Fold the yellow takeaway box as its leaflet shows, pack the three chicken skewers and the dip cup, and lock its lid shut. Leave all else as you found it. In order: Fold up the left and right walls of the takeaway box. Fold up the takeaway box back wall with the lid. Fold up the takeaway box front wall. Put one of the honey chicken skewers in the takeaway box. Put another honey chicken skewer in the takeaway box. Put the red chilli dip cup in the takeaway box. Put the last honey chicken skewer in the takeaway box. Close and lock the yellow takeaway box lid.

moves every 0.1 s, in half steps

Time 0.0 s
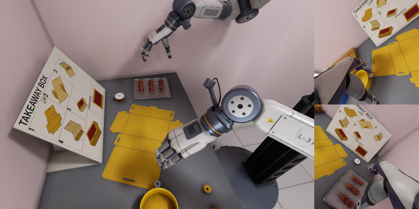C546 R501599419500600500402500480096t515488623i521606624m504606625r487607622l472604602e600559458 L517609308500600500598500520096t515512623i521394624m504394625r487393622l472396602e610563264

hold
Re504512483
Re509532458
Re513544436
Re511544427
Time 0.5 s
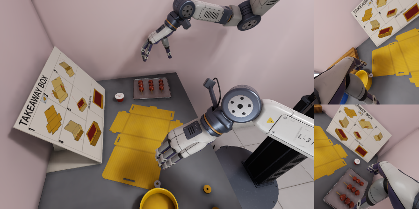C546 R501599419500600500402500480096t515488623i521606624m504606625r487607622l472604602e602564451 L517609308500600500598500520096t515512623i521394624m504394625r487393622l472396602e610563264

Re507540422
Re503536422
Re499532420
Re496526417
Re496518432
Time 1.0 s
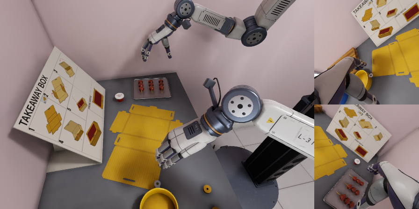C546 R502599419500600499402500480096t515488623i521606624m504606625r487607622l472604602e603573430 L517609308500600500598500520096t515512623i521394624m504394625r487393622l472396602e610563264

hold
hold
hold
hold
L499500502
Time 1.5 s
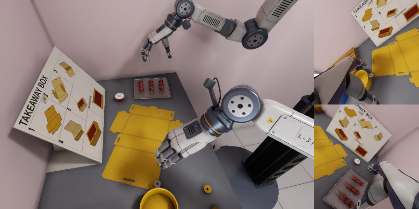C546 R501599419500600500402500480096t515488623i521606624m504606625r487607622l472604602e603574426 L517609308500600500598500520096t515512623i521394624m504394625r487393622l472396602e610563264

L498500503 B500500502
L498500506500502500500 B500499505
L496500509500504500500 B500498507
L494500515500504500500 B500498509
L492500519500504500500 B500498512
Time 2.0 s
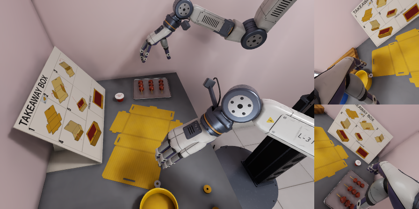C546 R500599417500600500402500478096t515488623i521606624m504606625r487607622l472604602e602574426 L517609308500600500598500520096t515512623i521394624m504394625r487393622l472396602e610563265

L491500520500506500500 B500497514
L490500522500508500500 B500497516
L489500526500508500500 B500496518
L490500529500508500500 B500496520
L488500531500508500500 B499496521
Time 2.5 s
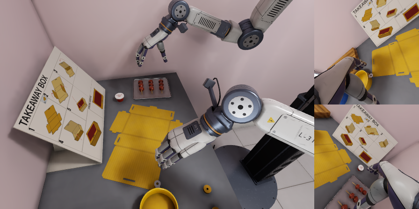C546 R496599409500600500404500472096t515488623i521606624m504606625r487607622l472604602e597574424 L517609308500600500598500520096t515512623i521394624m504394625r487393622l472396602e612563268

L487500533500508500500 B499496522
L487500533500510500500 B500495523
L486500534500510500500 B500495523
L483500535500510500500 B499495523
L483500535500510500500 B499495524
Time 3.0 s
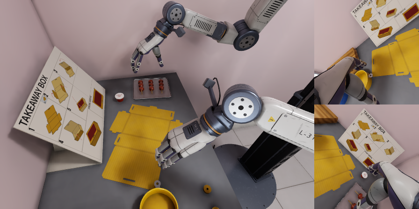C546 R492599398500600500407500464096t515488623i521606624m504606625r487607622l472604602e591574422 L517609308500600500598500519096t515512623i521394624m504394625r487393622l472396602e614563272

L486500534500510500500 B499495524
L486500534500508500500 B499495524
L485500533502508501500 B499495524
L483500532502510501500e480492511 B499496523
L486500531500510500500e480492508 B499496521
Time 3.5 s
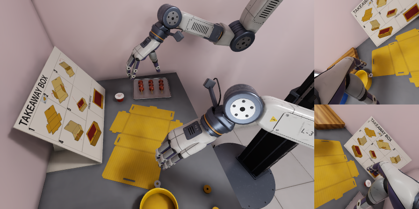C546 R489599387500600500410500456096t515488623i521606624m504606625r487607622l472604602e586574420 L517609308500600500598500520096t515512623i521394624m504394625r487393622l472396602e617562276

L487498530500508500500 B499496520
L488500528500506500500 B499496519
L489500524500506500500 B499497517
L490500522500506500500 B499497515
L490500518500506500500 B500497513
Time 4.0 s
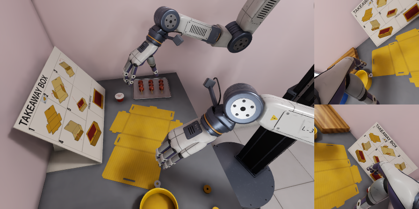C546 R487599379500600500413500450096t515488623i521606624m504606625r487607622l472604602e582574417 L517609308500600500598500520096t515512623i521394624m504394625r487393622l472396602e618561279

L493500514500506500500 B500498511
L492500512 B499499509
L496500509 B499499506
L498500506 B500499504
hold
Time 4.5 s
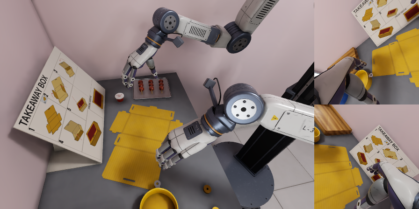C546 R487599375500600500415500448096t515488623i521606624m504606625r487607622l472604602e580574416 L517609308500600500598500520096t515512623i521394624m504394625r487393622l472396602e618561280

L499500502500502500500
hold
L501500498
hold
hold
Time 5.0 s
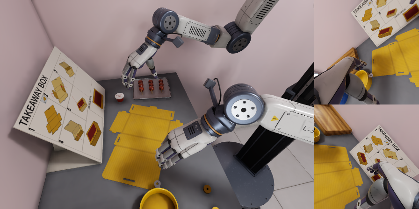C546 R487599375500600500415500448096t515488623i521606624m504606625r487607622l472604602e580574416 L517609308500600500598500520096t515512623i521394624m504394625r487393622l472396602e618561280

hold
hold
Li499500500m500508500r500503501
Li497500500m500530494r500525500l501510505
Li495500500m501553474r501555484l504540505
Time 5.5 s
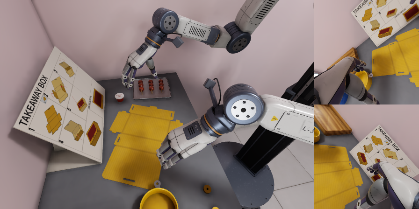C546 R487599375500600500415500448096t515488623i521606624m504606625r487607622l472604602e580574416 L517610307500600500598500520092t515512623i519394624m504416622r487410623l472402606e619561280

Li495500500m502550454r502558458l507562483
Lm502529458r502537446l506551456
Lm501509476r501512463l503523457
Lr501501485l500502474
Lm500500498l500500494
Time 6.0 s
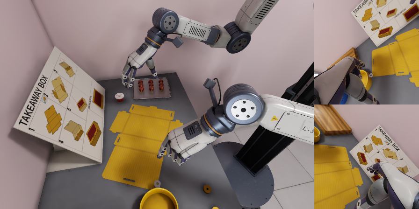C546 R487599375500600500415500448096t515488623i521606624m504606625r487607622l472604602e580574416 L517610308500600500598500520072t515512623i515395624m506456575r490460567l478461562e619561280

Lm500500499r500500498l501500498
Ri499500500m500493500r500499500 Lr500500499l501500498
Ri497500500m500467494r500480501l501492504 Ll501500498
Ri495500500m501445473r501448487l503463506 Ll500500499
Ri495500500m502450457r502438457l507439486 Ll500499499
Rm502473461r502459447l506447460
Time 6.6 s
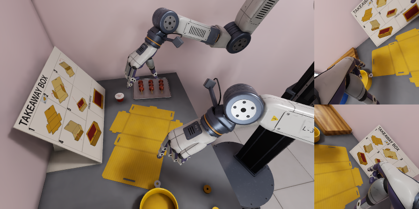C546 R487599375500600500415500448075t515488623i516605624m505551599r488553606l475564607e580574416 L517610308500600500598500520072t515512623i515395624m506456575r490460566l479461560e619561280

Rr502487462l504474456
Rm500497492r501499488l500497474
Rm500499495r500500498l500500492
Rt500503501i500494501m500500496r500500497l501501495 Lt500497501i500506501
R494498498500496500500t500512501i500483498 L500496507t500488501i500517498
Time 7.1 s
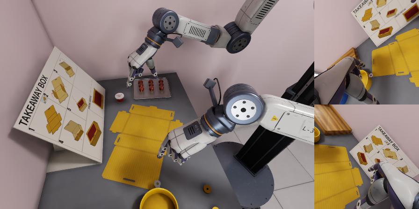C546 R487599375500600500415500448070t515488623i515604624m506543575r490540569l479539562e580574416 L517610308500600500598500520070t515512623i515396624m506456575r490460566l479461559e619561280

R488494496500490500500t500511501i500484497 L503490517500498500500i500516497
R477488494499484502500t500511500i500485489l500500499 L504484529499496502500t500489500i500515489
R468484493497480501500t500509496i500494493 L506478538499496502500t500491496i500506493
R462482491497476501500t500511489i500496492 L505474545499494502500t500489489i500504492
R461482490497474501500t500512486i500498496 L506470551499494502500t500488486i500502496
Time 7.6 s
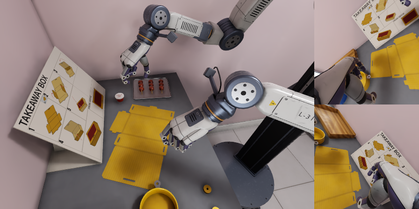C546 R481596374500600499423499436040t516508620i515582615m506543574r490540566l479539560e571571418 L518605315499600500597501523040t516492620i515418615m506456575r490460566l479461559e618562284

R461482490498474503500t501511497i501492497m500500499r500500498l500500499 L507470553499494502500t501489497i501508497m500500498r500500499l500500499
R461482490498474503500t500499500i501498496m501500500r500500499l500499500 L507468553501494503500t500501500i500502496m500500499r499500500l500501500
R461482490496472502500t500500496i500500499m501500500l500499500 L507468553501494503500t500500496i500500498r499500500e483492515
R462482491497472501500t499505495i500497500m500500499r500500499l500500499 L507468553499494502500t499495496i500503500m500500499r500500499l500500499e470480498
R462480488497474501500t499499497i500501499m499500500r500500501l500501500 L507468553499494502500t499501497i500499499m500500501r501500500l500499500e461472493
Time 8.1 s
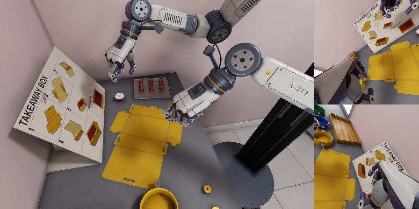C546 R471591371499600496442496419030t516516611i516578611m507543574r490540565l479539559e557564418 L520597329496600499596504528030t516484611i516422610m506456573r490460566l478461559e614560289

R461480490499474502500t499500501i500499499 L507468553499494502500t499500501i500502499e459468496
R461482490498474503500t500504500i500495498m500500498r500501498l500501499 L507468553499494502500t500497500i501505498m500500498r500499498l501500499e457464499
R461482490498474503500t500499500i500501500m500500501r500501500l501500500 L507468553499492502500t500502499i500499500m500500501r500500501l501500500e456462504
R462482488497474501500t500501499i500499499m500500499r500500499l501500499 L509468554499492502500t501502497i500496500m500500501r500500501e454460507
R461480490497472501500t500496497i499505500m500500502r500500502l500499501 L508468552499494502500l500500501e454458510
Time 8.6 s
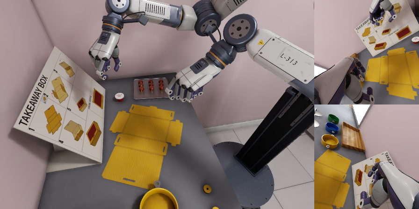C546 R460586368499600494463494407028t515517611i516576609m506543574r490541565l479540559e544554415 L522588343494600498594506534030t515485610i516423609m506457574r490460566l479461559e602551289

R462482491497474501500m500500501 L507472546499496502500e459460513
R465484491498476503500t501498498 L506476541499496502500t500500499e465464515
R474488492499482502500i500501500 L505482532502496501500e474472513
R482490495499488502500 L502486521e480480511
R491494496499494502500 L502492511500498500500e489488505
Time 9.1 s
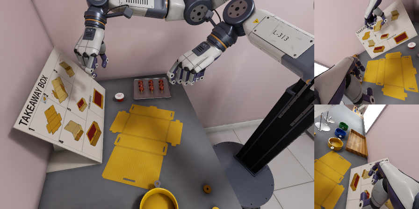C546 R453583366499600492480492402032t516514608i516579609m506543574r490541566l478539559e533543410 L523583352493600497592508538032t516485608i516421609m506456574r490460566l479461559e594543292

hold
R500498500
hold
hold
R500506500 L500506500
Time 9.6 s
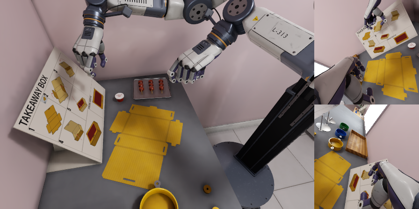C546 R452582365498600492482492402032t516514608i516579609m506543574r490541566l478539559e533542409 L523582353492600497592508538032t516485608i516421609m506456574r490460566l479461559e594542293

R500514500e498512499 L500514500e500512500
R500524500e498526499 L500524500e498524499
R500534500e498538499 L500534500e498536499
R498544499e498540499 L500544500e500544500
R500554500e498542499 L500554500e503548502
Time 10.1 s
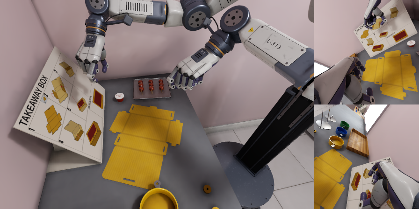C546 R452590365498600492482492402032t516514608i516579609m506543574r490541566l478539559e533549409 L523590353493600497592508538032t516485608i516421609m506456574r490460566l479461559e594549293

R500552500e500542500 L500552500e503546502
R500546500e500542500 L500544500e500542500
R500542500e498542499 L500542500e500542500
R500538500e498540499 L500538500e500540500
R500536500e500540500 L500538500e500540500
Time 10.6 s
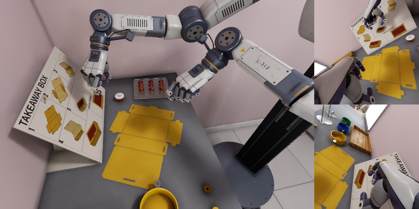C546 R452602365498600492482492402032t516514608i516579609m506543574r490541566l478539559e533560409 L523602353493600497592508538032t516485608i516421609m506456574r490460566l479461559e594561293

R500540500e500540500 L499540502e500540500
R500542500e500540500 L500540500e500540500
R500540500e498540499 L500538500e500540500
R500538500e500540500 L500538500e498540499
R500540500e500540500 L500542500e498540499
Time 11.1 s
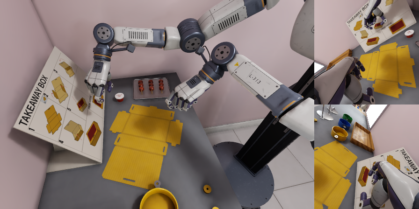C546 R452612365498600492482492402032t516514608i516579609m506543574r490541566l478539559e533571409 L523612353493600497592508538032t516485608i516421609m506456574r490460566l479461559e594571293

R500540500e500540500 L500540500e500540500
R500540500e500540500 L498540499e500540500
R500538500e500540500 L500538500e500540500
R500542500e500540500 L500542500e500542500
R500540500e500540500 L500538500e500540500
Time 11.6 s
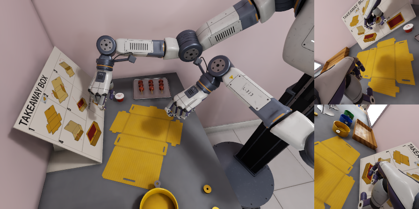C546 R452623365498600492482492402032t516514608i516579609m506543574r490541566l478539559e533581409 L523623353492600497592508538032t516485608i516421609m506456574r490460566l479461559e594582293

R500540500e500540500 L500540500e500540500
R500538500e500540500 L500538500e498540499
R500540500e500540500 L500540500e498540499
R500536500e499540502 L500536500e498540499
R500528500e499538502 L500528500e496536499
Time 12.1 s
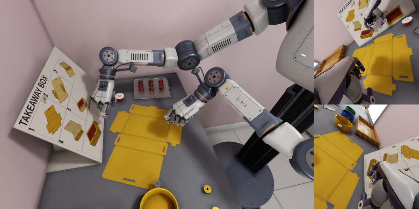C546 R452633365498600492482492402032t516514608i516579609m506543574r490541566l478539559e533592409 L523633353493600497592508538032t516485608i516421609m506456574r490460566l479461559e594592293

R500516500e497526501 L500516500e496524499
hold
hold
hold
hold
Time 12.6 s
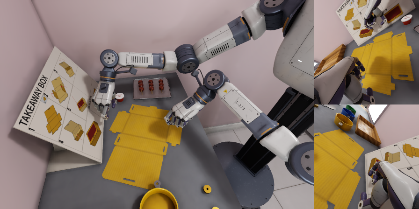C546 R452635365498600492482492402032t516514608i516579609m506543574r490541566l478539559e533595409 L523635353492600497592508538032t516485608i516421609m506456574r490460566l479461559e593595293

hold
R499518502 L502518501
R496534502 L503534502
R493548503 L504548501
R491552503 L503552499
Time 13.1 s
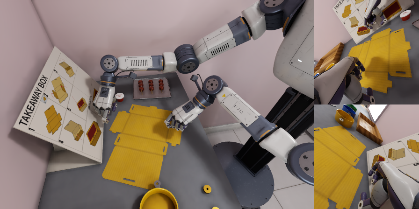C546 R451642366498600492482492402032t516514608i516579609m506543574r490541566l478539559e532595408 L524642353493600497592508538032t516485608i516421609m506456574r490460566l479461559e595597293

R492550504501500498500 L503550499
R495540504 L502540501
R498526503 L502528501
R499516502 L502518501
R500506500
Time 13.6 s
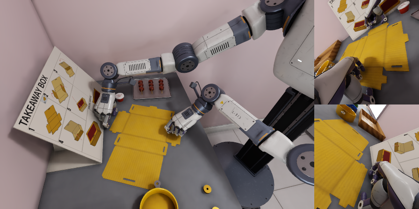C546 R450650366499600492482492402032t516515608i516579609m506543574r490541566l478539559e530592406 L524650354492600497592508538032t515485608i516421609m506456574r490460566l479461559e598601295

hold
hold
Lt500501501
L497504501
R504504498 L492504502
R508504498l501501500 L489504502
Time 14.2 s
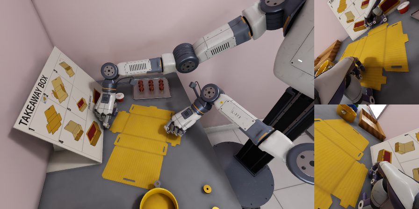C546 R451650366499600493482492402031t515515608i516579609m506543574r490541566l478539559e531593406 L523650354493600497592508538032t515485608i516421609m506456574r490460566l479461559e597601295

R511504498t500499501l501500500 L489504502t501501501
R508504498 L489504502500500500500e492492504
R507504497 L490504500t503501501
R504504498500500500500t504499501 L491504499500500500500t504500501
R504502498501500503500 L493502500499500497500t505499501
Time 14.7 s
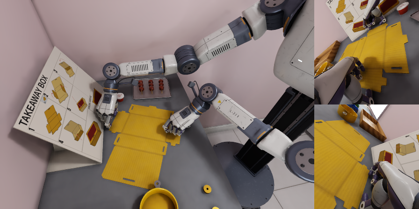C546 R452649366498600493482493402032t511515608i516579609m506543574r490541566l479539559e533595407 L522650354494600497593507537034t513487609i516421609m506456574r490460566l479461559e596599296

R507500500501500506500t507499501 L493500500497500493500
R517498504501500506500 L501500498497502493500t506498500
R529498510501500503500t509499500 L514500497499504497500t506497499
R545500519502498501500 L526500494500510500500t506496499
R556502524t510500499 L532500488500514500500t506496498
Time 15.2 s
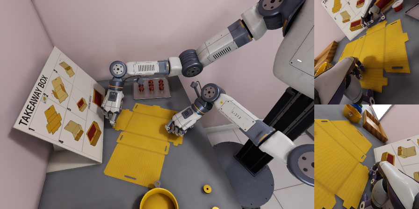C546 R458649369494600494484493402032t511514609i516579609m506543574r490541566l479539559e539602412 L526650353498600496595503531035t515488610i516421609m506456574r490460566l479461559e597599294

R561502525501498498500t511500499 L532500485500518500500
R561504525499498497500t512500499 L527500485500520500500t505495498
R561504525499498497500 L524498483499520502500t505495498
R562504523499498497500t513500499 L521498480501520503500t505494497
R561504518501498496500t513501499 L518498478502520501500e513490453
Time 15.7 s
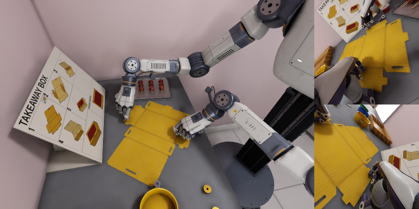C546 R471649377494600495487494401033t513513609i516579609m506543574r490541566l479539559e551611423 L535650349497600496599504513034t515487609i516421609m506456574r490460566l479461559e602600282

R560504515501498496500 L511498476502522501500t505494497e510484454
R559504509501498496500t513502499 L506498473502522501500t505494497
R559504506499498497500 L505498472502522501500
R558504501499498497500t514502498 L502496470502522501500
R558504496501498496500t514503498 L498496467502522501500t506494497
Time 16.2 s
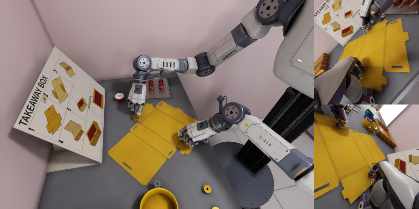C546 R484649381494600496490495401034t515512609i516579609m506543574r490541566l479539559e560615430 L538650340497600497600503492033t515486609i516421609m506456574r490460566l479461559e606596269

R558504489501498496500t513504497 L495496465502522501500
R557504484 L493496461502524501500
R556504478498498496500 L491496457502524501500
R556504471498498496500t511505496e538520494 L487496455502524501500i499500500e509462455
R557504464499498497500t511506496 L484496453502524501500t507494496
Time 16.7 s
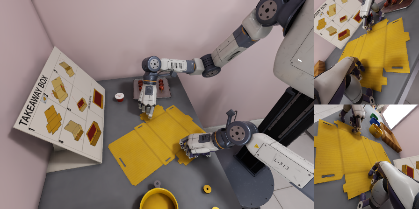C546 R496649379496600496493496400034t517512609i516579609m506543574r490541566l479539559e569619433 L538650327496600497596503471033t514486609i516421609m506456574r490460566l479461559e611589256

R553502459499498497500t510507496 L482496451502524501500
R546500458498502496500 L486496461504520501500t508494496
R535500463498504496500t508507495 L488496472504514501500t508494496
R523502474t507508495 L491496492
R514502480
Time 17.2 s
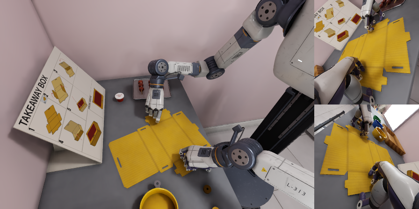C546 R503649374497600497494497400033t518513609i516579609m506543574r490541566l479539559e574621432 L536650317496600499591503458032t515485608i516420609m506456574r490460566l479461559e614581248

Rt506507495 L494496515502500501500i500500501
R509500484t505507495
Rt505507494 Lt509494496
R509500484498504499500t505507494
R509500484500506500500t505507494 L495496518500502500500
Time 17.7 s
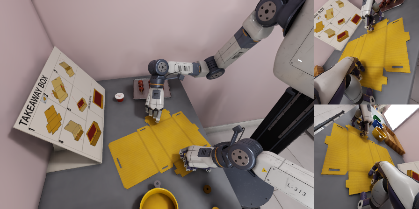C546 R503649374496600497493497400031t517515608i516579609m506543574r490541566l479539559e574621432 L536650316496600498590503457032t515485609i516421609m506456574r490460566l479461559e614581248

R510500485500510500500t505506495 L495496518498506499500
R510498482503508502500t505505495 L495494521497506498500
R511496481509504504500 L495492521492502494500t507494495
R512492479516502509500 L494488523485500490500
R512492479522502510500t507504496 L493488524477498487500
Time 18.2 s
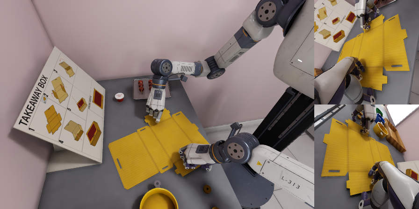C546 R503648374491599507489506401030t514516608i516579609m506543574r490541566l479539559e574621433 L536649316501599489589494454032t516486609i516421609m506456574r490460566l479461559e610578249

R512494479527502514500t507503496 L493488524472498484500e439472543
R510494478529502515500 L492488526471498485500e437470549
R510494478524502511500 L492488526476500486500t506494494
R513492477518502510500 L491486528481500489500
R514490476t508503496 L488484528
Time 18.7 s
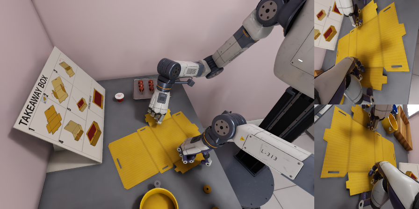C546 R504644373479594528487526404030t514516608i516579609m506543574r490541566l479539559e571620432 L536645317512594467587474457032t516485609i515420610m506456574r490460566l479461559e598571258

R514490473t508502497 L488482531i500500499
R515490471495502497500 L486482531505498503500
R515492471490502493500 L483484535511498505500t507495495
R515494471487500491500e509512480 L482490536514498507500t507496496
R513496470485500490500t509501498 L483494535514498507500
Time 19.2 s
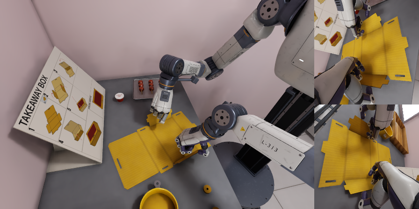C546 R507638368482596523488521403028t516518606i516579609m506543574r490541566l479539559e570620429 L533638323509596474587480456028t517481606i516421609m506456574r490460566l479461559e596569259

R512500472484502491500 L484502530514498507500t506499498
R511502476484502491500t507498500 L487504523513498506500t504503499
R507502490t504496501 L497502508509498504500t502504500
R501500506493500495500t503495501 L505498493507498505500t501505501
R492502526492500497500t501495501 L514500476507500505500t500507501
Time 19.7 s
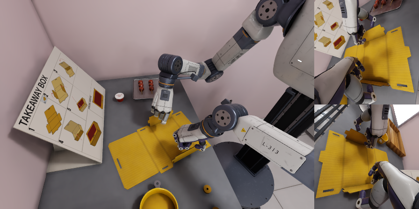C546 R508637365488598514489513401030t522516607i516579609m506543574r490541566l479539559e570621427 L531637326505598482589488455027t521481606i516420609m506456574r490460566l479461559e598571258

R484508540491502496500t500496501 L520506463508500506500t499508502
R481518545489502495500t496498501 L522518457509500504500t497506501
R484528540487502494500t494500501 L519530462511502502500t496502501e541510465
R494536527490500493500 L511538476507504500500t496500501
R503538509493500495500 L502540494502506497500
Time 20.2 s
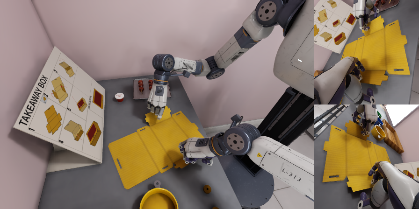C546 R505643374493600505488504401032t516514608i516579609m506543574r490541566l479539559e574621432 L536644318503599489588493453033t516486608i516420609m506456574r490460566l479461559e607573249

R511526488499502497500 L491528516494508491500
R513508475503504499500 L485512529489510485500
R512494472507504500500e499508480 L486500531484512481500
R510488478507504500500 L490496525485512480500
R509486480507502500500 L492492522485512480500
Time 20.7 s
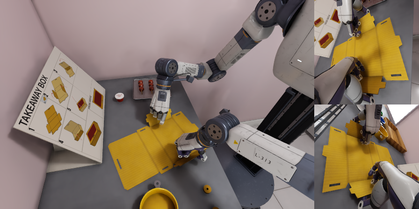C546 R508644369494599509485508401032t516514608i516579609m506543574r490541566l479539559e575622429 L533646324516596478580474446033t515486608i516420609m506456574r490460566l479461559e597571259

R510488482506502499500 L495492521485512480500t500499500
R507490486504504498500 L496492519486512481500
R506492487502504497500 L496492517490512483500
R505492486 L495492514491512484500
R505492486501502496500 L495492514491512484500
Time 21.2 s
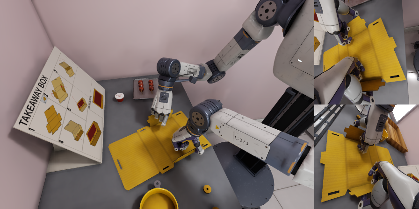C546 R510641365496599512483511402032t516514608i516579609m506543574r490541566l479539559e573623426 L533643327528590466569457442032t515486609i516420609m506456574r490460566l479461559e589568269

R505494489499504494500t500501500 L498496513489514480500t500500499
R504498491496506492500 L501502513488516475500e481514552
R502500494497506493500 L503506509490514479500e488524545
R499500497499504494500 L504510505494512484500e493524534
R500500500 L503512499e498522520
